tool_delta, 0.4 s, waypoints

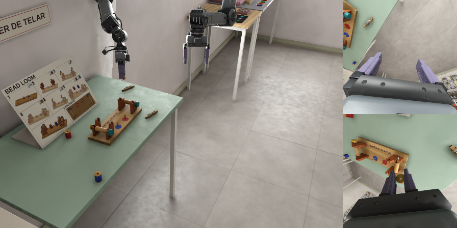R -251 781 1483, 4 91 -42, -1 42 91, 23. L 129 651 1405, 0 96 -28, 99 3 10, 94. Base. Camera 952, 1 57 82, 100 -1 0

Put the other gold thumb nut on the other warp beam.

R532486557512457531477 L500500500 B500500500
